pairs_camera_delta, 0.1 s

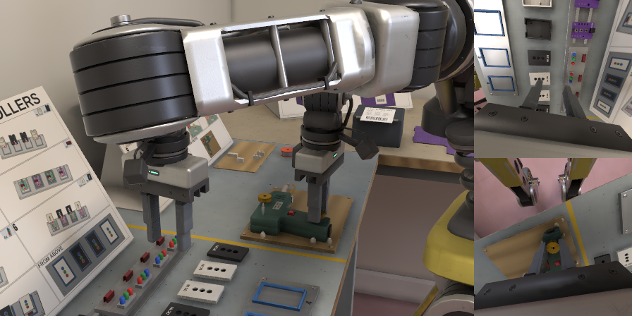R 138 91 981, 0 93 36, -47 32 -82, 23. L -96 110 806, 1 93 36, -87 -17 47, 41. Base. Camera 495, -1 -93 -36

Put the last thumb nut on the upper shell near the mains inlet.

R: position x=-1 y=+1 z=+0 rotation rx=+0.2 ry=+24.2 rz=+9.4 grip=-10 | L: position x=+0 y=+0 z=+0 | base forward=+0 left=+0 turn_left=+0.0
